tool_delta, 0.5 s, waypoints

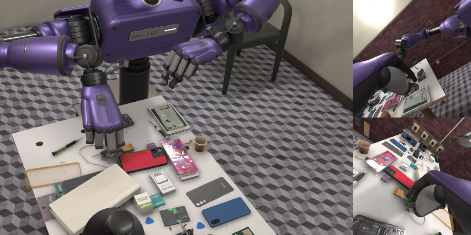R -154 1095 1136, -1 100 2, 40 2 -92, 19, tips 26 59 218, 42 104 219, 11 105 220, -17 70 116, -37 69 104. L 60 1001 1434, -42 87 -27, 73 50 47, 0, tips 29 -68 219, 37 -101 220, 11 -78 116, -17 -73 103, -38 -71 93. Camera 1126, 5 64 77, 100 -8 0

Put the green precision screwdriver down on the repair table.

R500501502498506495499t500500500m500500500r500500500l500500501 L500500500500500500500t500500500i500499500m500500500r501500499l501500500
